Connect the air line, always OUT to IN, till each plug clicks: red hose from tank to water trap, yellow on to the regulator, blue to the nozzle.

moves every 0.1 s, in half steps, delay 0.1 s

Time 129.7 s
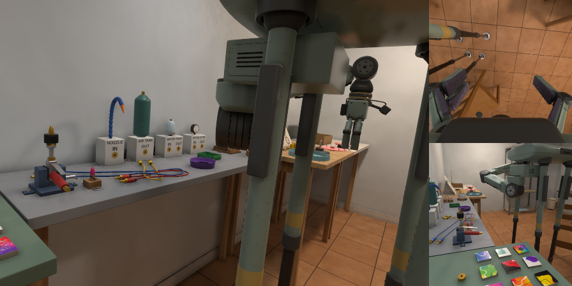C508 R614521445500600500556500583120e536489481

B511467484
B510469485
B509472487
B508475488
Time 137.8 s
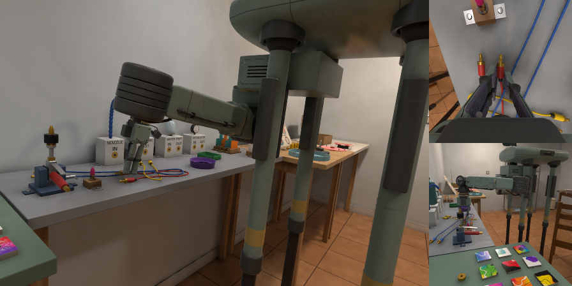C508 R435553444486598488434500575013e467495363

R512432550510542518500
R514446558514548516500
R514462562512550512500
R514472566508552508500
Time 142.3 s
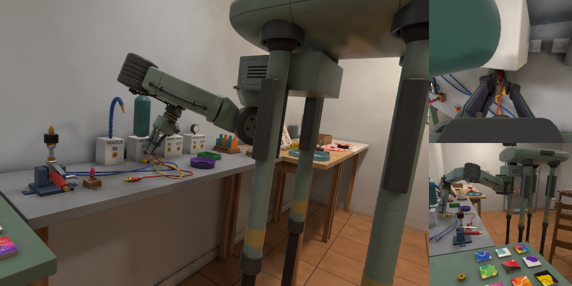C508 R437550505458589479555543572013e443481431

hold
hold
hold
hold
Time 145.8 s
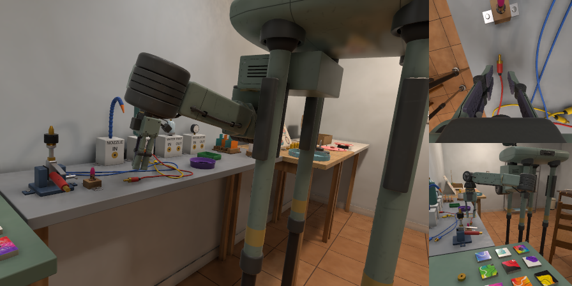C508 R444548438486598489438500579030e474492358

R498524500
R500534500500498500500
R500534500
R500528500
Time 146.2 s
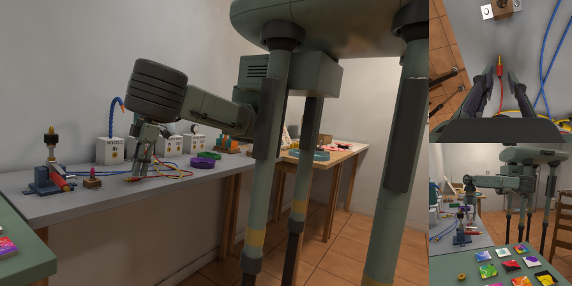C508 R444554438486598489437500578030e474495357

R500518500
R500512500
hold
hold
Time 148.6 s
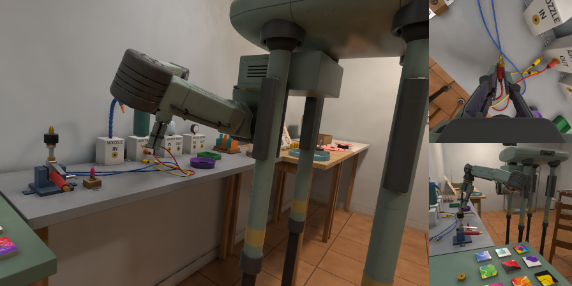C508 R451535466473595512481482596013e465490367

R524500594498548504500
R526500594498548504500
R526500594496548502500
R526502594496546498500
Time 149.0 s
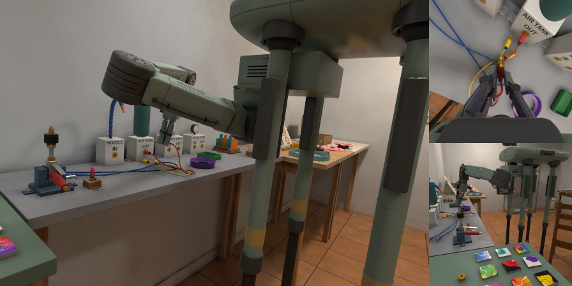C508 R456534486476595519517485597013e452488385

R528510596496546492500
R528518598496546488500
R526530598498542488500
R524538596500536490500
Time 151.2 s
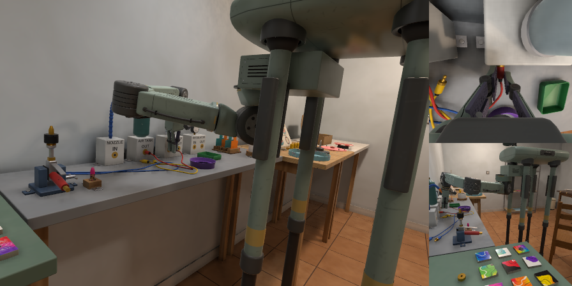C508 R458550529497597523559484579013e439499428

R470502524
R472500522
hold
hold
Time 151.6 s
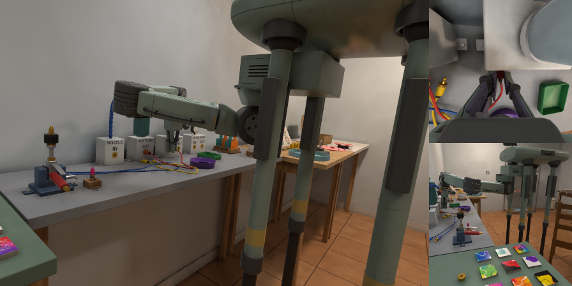C508 R457550530497597522560484579013e439499429

R476500520
R484500514506498506500
R492500506506498504500
R498500502504498502500
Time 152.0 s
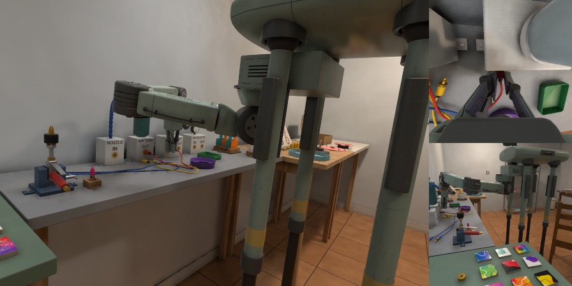C508 R457550530497598522560484579013e439499429

R502500498502500500500
R502500498
hold
hold
R500500500500500500517
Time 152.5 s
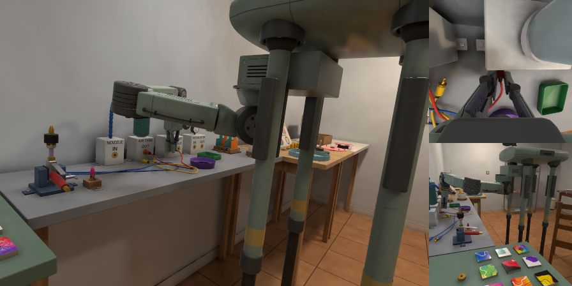C508 R457550530497597523559483579013e439499428

R498500502
hold
hold
hold
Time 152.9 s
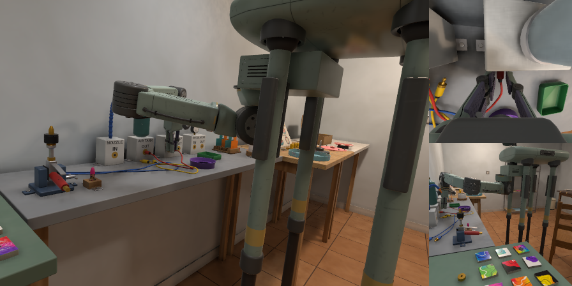C508 R457550530497597523559483579025e439499428

hold
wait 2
R504480492
R506460482500500502500
R502440464500496508500
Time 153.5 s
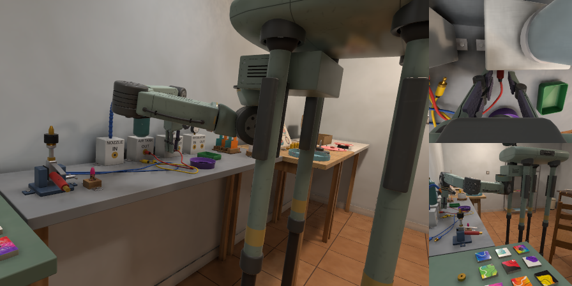C508 R457548530497597523559483579030e439498428

R492436446500492514489
R468462424500490518500
R448496412498488516500
R438514408492488508500
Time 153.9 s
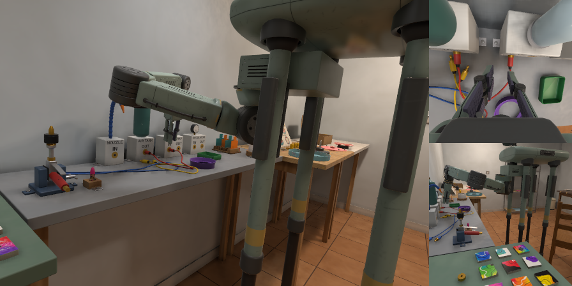C508 R454537518486596523557488581025e441490417

R438520410488488502500
R448530422484490496500
R462534442484492494500
R474532462488496496500
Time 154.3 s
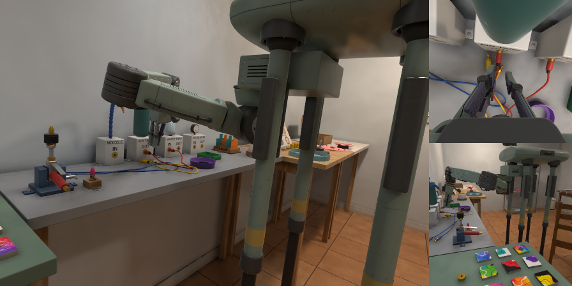C508 R442541499482597515550496587019e445491401

R486524480494498498500
R494512492
hold
hold
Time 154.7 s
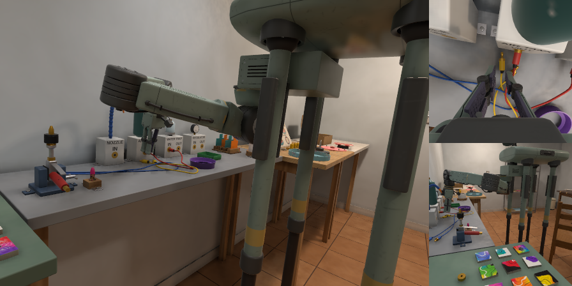C508 R438546494484598509548500588019e445493398

R498508504
R496518508
R496530510
R496538510
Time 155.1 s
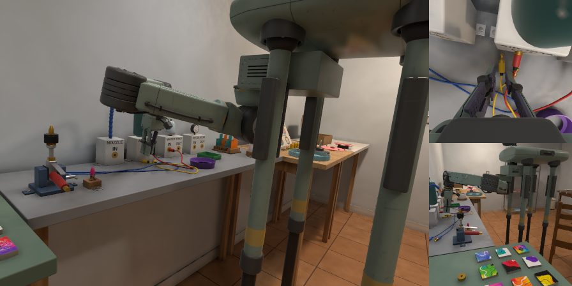C508 R437549495484598509548500588019e445494399

R496538506
R498532502
R500520500
R502514500
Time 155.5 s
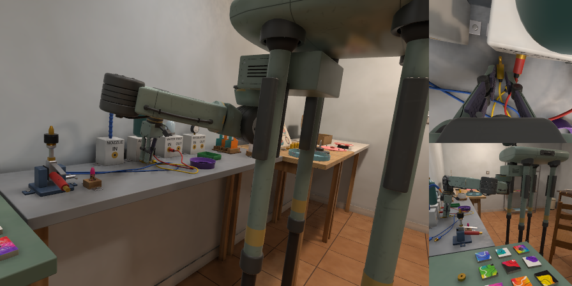C508 R437556496484598509548500588019e444497400

R500508502
R500504502
hold
R500502500500500502481
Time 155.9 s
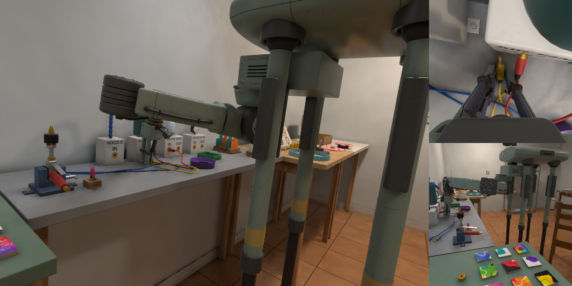C508 R437558496484598509548500588019e444498400

hold
hold
hold
hold
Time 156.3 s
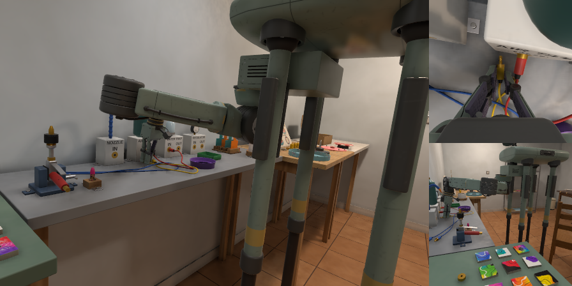C508 R437558496483598509548500588014e444498400

hold
hold
hold
hold
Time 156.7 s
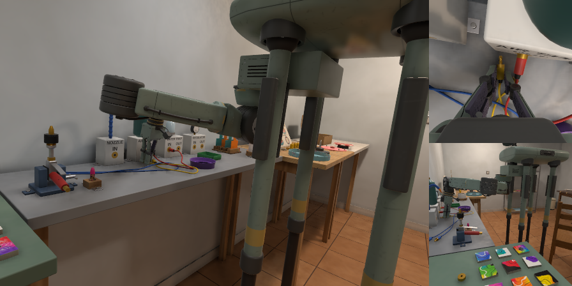C508 R437558496483598509548500588014e444498400

hold
R502480500e500500500
R504454498e502488496
R512424492506502504500e512468478
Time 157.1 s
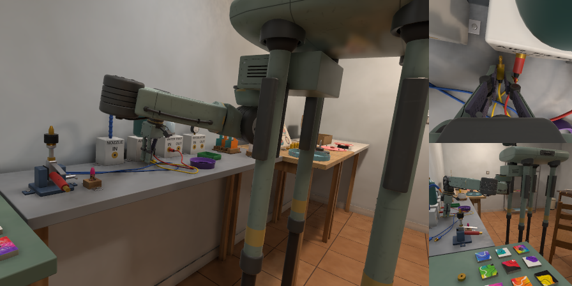C508 R437555496483598509548500588014e444498400

R524406494512506508500e518460468
R544424522516508512500e508472494
R562454556516508514500
R572482580512510508500
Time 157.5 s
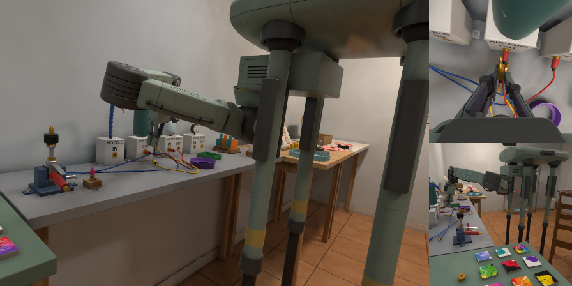C508 R444538498477595519552495585014e446491396

R574494592510512498500
R574502592506512488500
R572508590504510482500
R576518584504510476500
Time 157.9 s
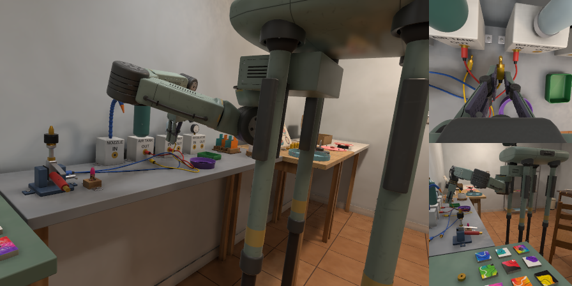C508 R460537518482595526558489581014e442489414

R572530572502510472500
R550544562502508478500
R522550550504504490500
R504542534
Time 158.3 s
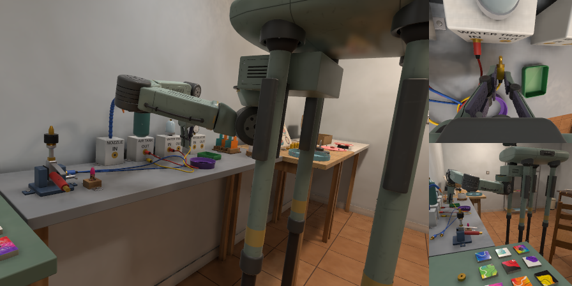C508 R473545533499596528560478577014e440495431

R496526520
R496512508500500500500
hold
hold
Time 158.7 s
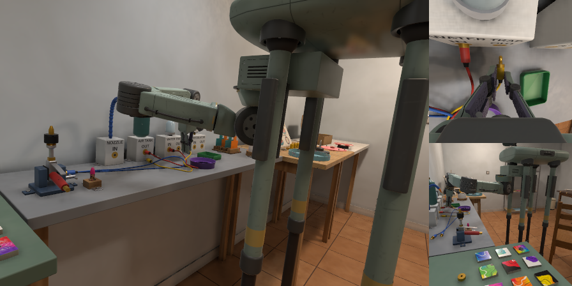C508 R473550537500596529560477576014e439498435

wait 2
R490500506500498500500
R480500514500496500500
R478500516
R482500514
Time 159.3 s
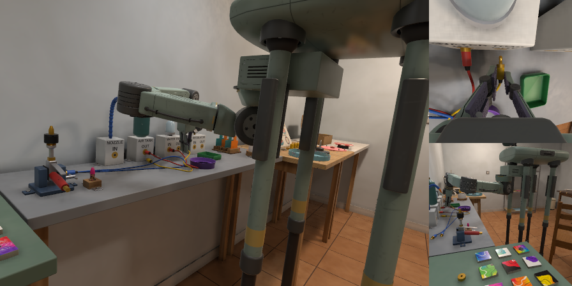C508 R471550538499596528559477577014e440498436

R484498512
R484498512502498502500
R480502516
R476502518
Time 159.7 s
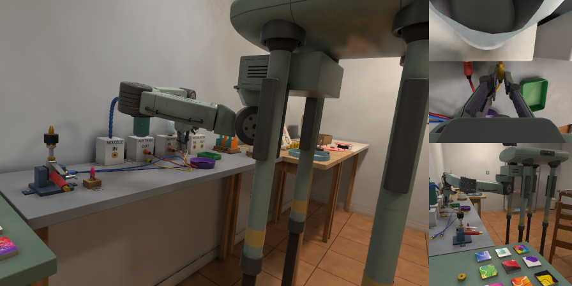C508 R468550540499596528559477578014e440498437

R476502520504500504500
R470502524506498506500
R468502524
hold
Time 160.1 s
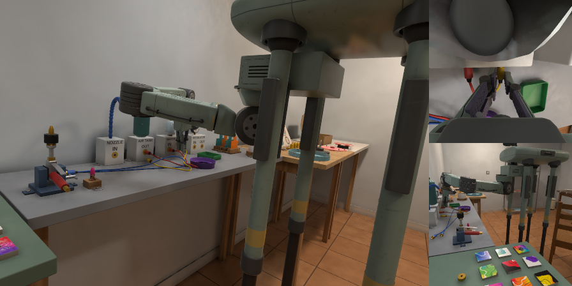C508 R467550541500596527559478578014e440499439

hold
R480500516
R490500508504498504500
R498500502504500502500
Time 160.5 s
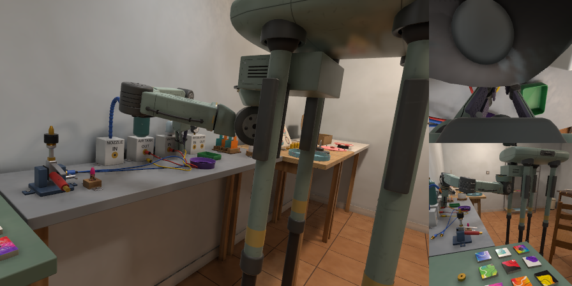C508 R465550542500596528559478578014e440499439

R504500496502500500500
R508500492500500498500
R510500492
hold
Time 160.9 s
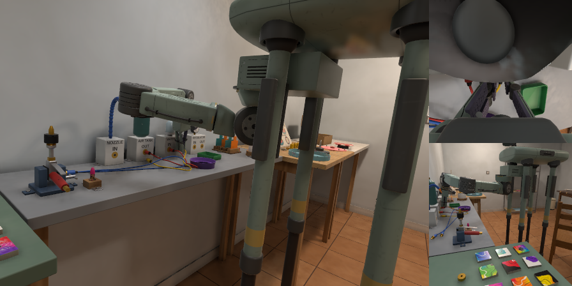C508 R465550542499596529559477578014e440499438

hold
R502500498498502498516
R496500502
R494500504
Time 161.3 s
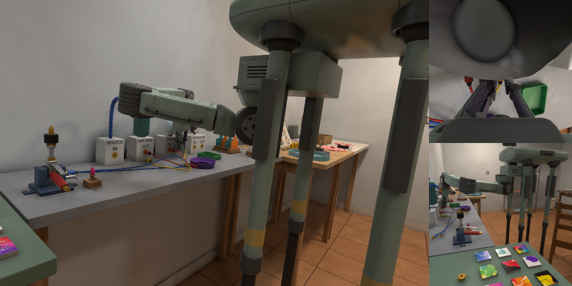C508 R466550542500596529559477577016e440499438

R496500504
R494502502500498502500
hold
hold
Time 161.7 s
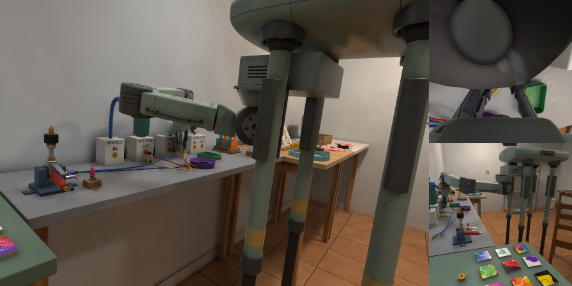C508 R466550542500596528559477577029e440499439

hold
R498480492
R500458480500500502500
R502440454500500508500e502468466
R498440432498500516488e504458448
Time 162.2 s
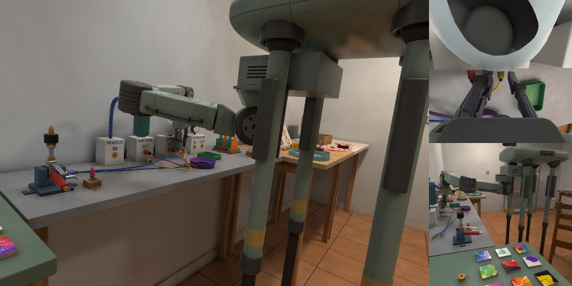C508 R465545540499596528559477578030e440496437

R482462408498502524500e506462422
R466494392496504528500e508478402
R458506386494504522500
R458506386490504510500
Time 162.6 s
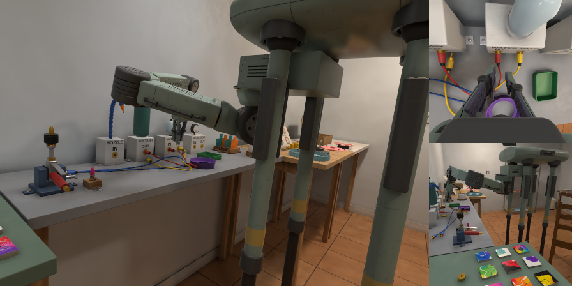C508 R462538522484595528563488577018e441490421

R460514386484506500500
R464524392480506492500
R470538410480506488500
R478546432482504488500
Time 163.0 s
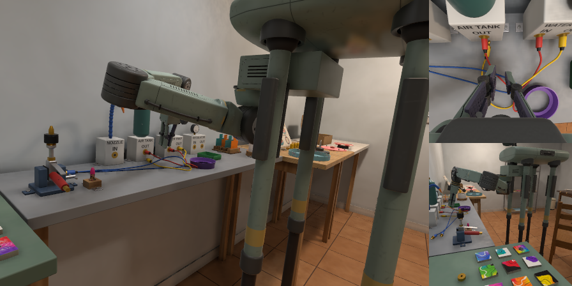C508 R453540498483597519566497575018e445492398

R486540458488502494500
R494528476
R498514490
hold
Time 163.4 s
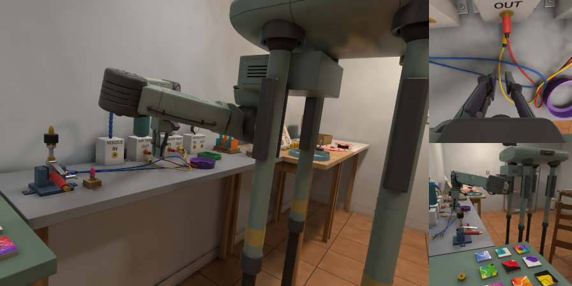C508 R450549487488599511568500574018e448496391

hold
hold
R498506502498500498500
R496514504496500496500
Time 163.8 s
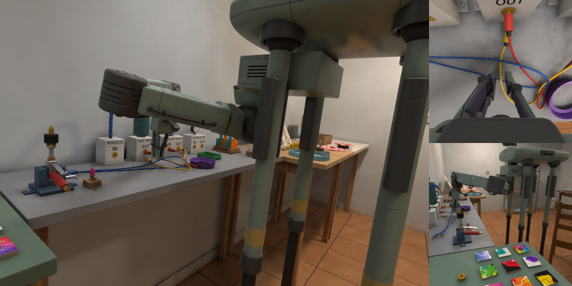C508 R450549487488599511568500574018e448496390

R496524504494500494500
R494530506494500492500
R492530506496500494500
R494526504498500498500
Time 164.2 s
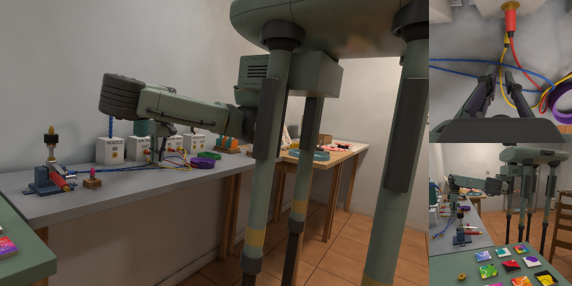C508 R448555488493600507568500574018e446498393

R496516504
R498510502
hold
hold
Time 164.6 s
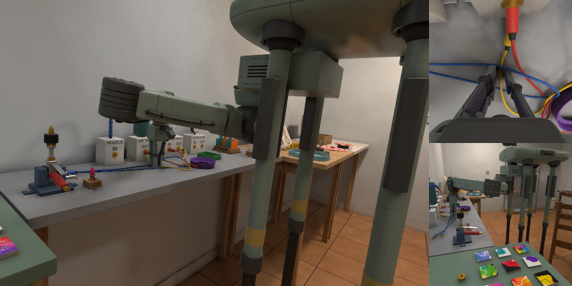C508 R448558489494600506568500574018e445500395

R500500500500500500482
R498502500
hold
hold
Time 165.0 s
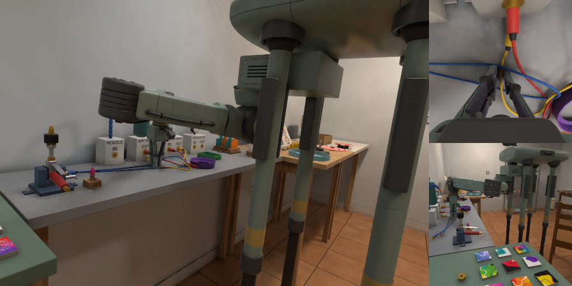C508 R447558488494600506568500574011e445500395

hold
hold
hold
hold
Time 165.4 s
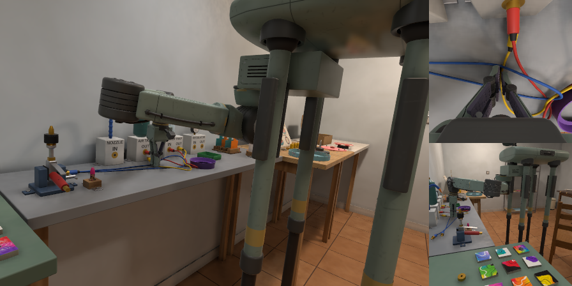C508 R447558489494600506568500574003e445500395

hold
hold
hold
hold
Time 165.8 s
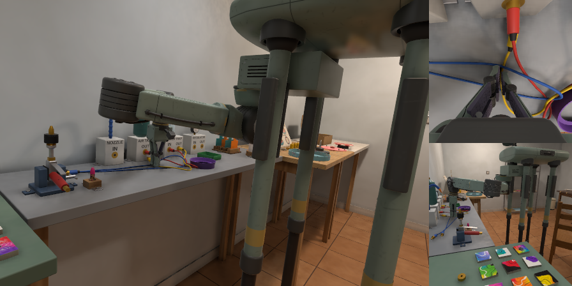C508 R447558489493600506568500574002e445500395

R510500492
R520500480498502500500
R530500466498508500500
R538500454498514498500
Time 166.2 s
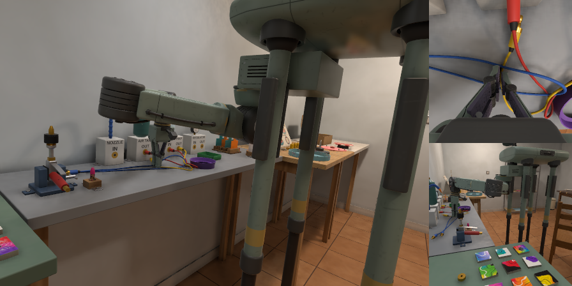C508 R450558486493600506569501573002e446500393

R540500448498518498500
R540500446498518498500
R534500452498514498500
R528500460498510498500
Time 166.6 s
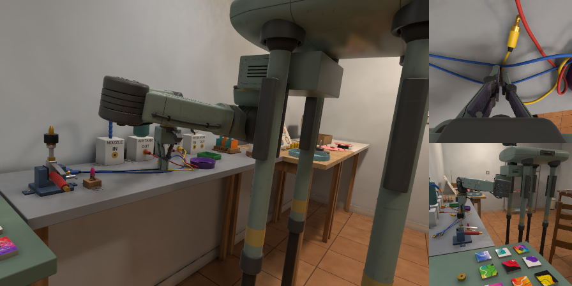C508 R459558474495600506577501564002e451500383

R518500472
R512500482500502498500
hold
hold
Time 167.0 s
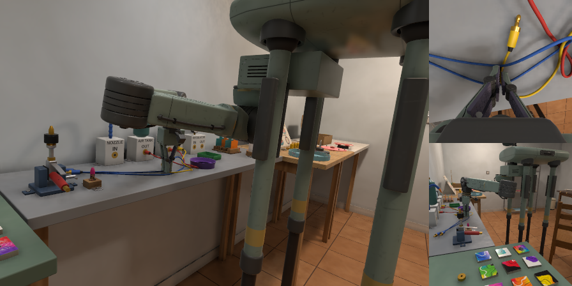C508 R462558469496600506579500561002e455501376

R500502500
hold
hold
hold
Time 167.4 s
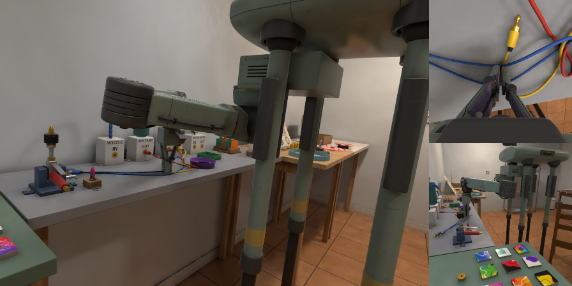C508 R462558469496600506579500561002e455501376

R500500500500500500511
hold
hold
hold
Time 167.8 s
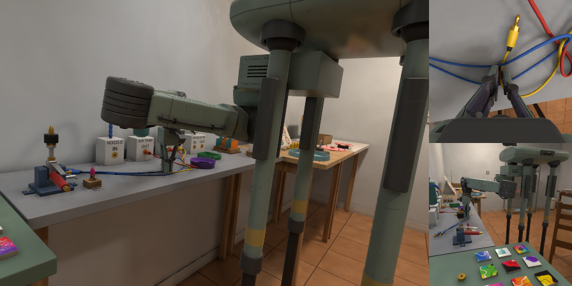C508 R463558469496600506579500561011e455501376

hold
hold
R500492500500502500510
R500474500
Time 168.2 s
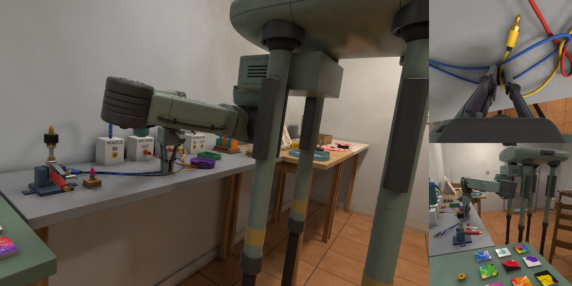C508 R463558469496600506579500561014e455501376

R492460516504508502500
R482454542508518506500
R474462562512522508500
R472480564510520506500
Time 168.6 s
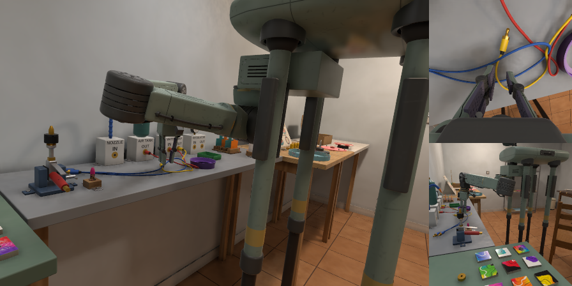C508 R460549475494599510585500553023e454498378

R476492554508516506500
R486498536
R492502520502504502500
hold
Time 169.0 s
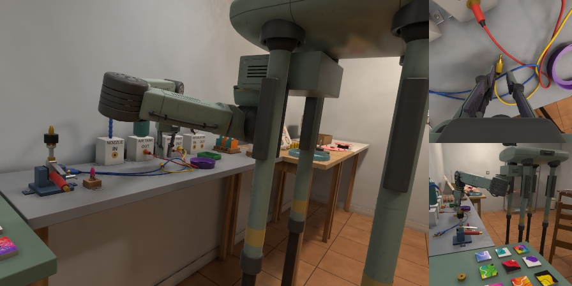C508 R456548485492598515589500545023e449498386

R498500500502500500500
hold
R502500500
R498504504
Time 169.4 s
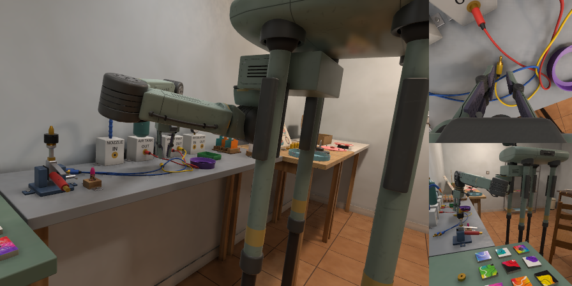C508 R455548486492598516589500545023e449499387

R494508510500504500500
R490514520500510500500
R486524528500518500500
R486530526500518500500
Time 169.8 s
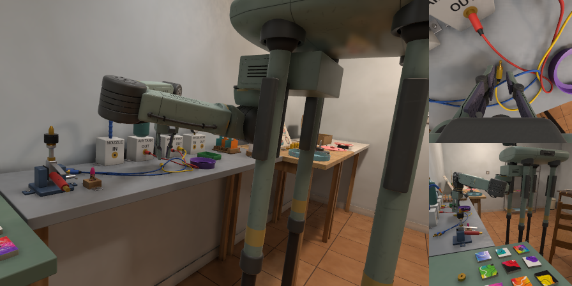C508 R454550489493598517592500540024e448500389

R492534516500510500500
R498528506500504500500
R500520502e498520500
R502512492
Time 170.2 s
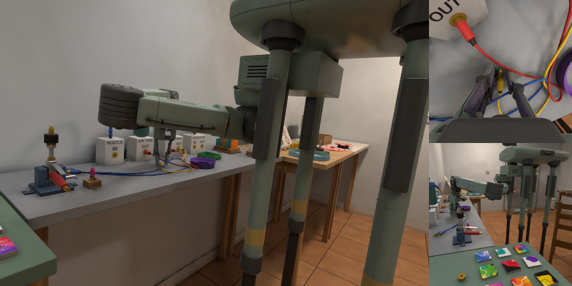C508 R452557492494598517594500533024e446503392

R506504480
R510500472
R512500470
R508500478
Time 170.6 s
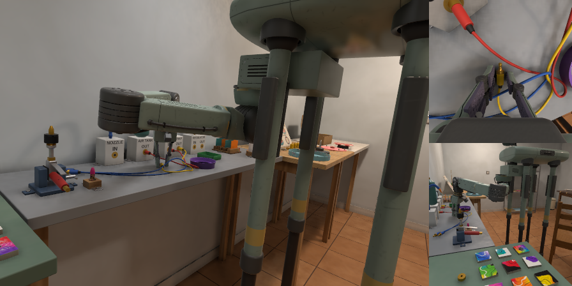C508 R454558487494598517594500533023e448506388

R504500488500500500500
hold
hold
R500500500500500500476
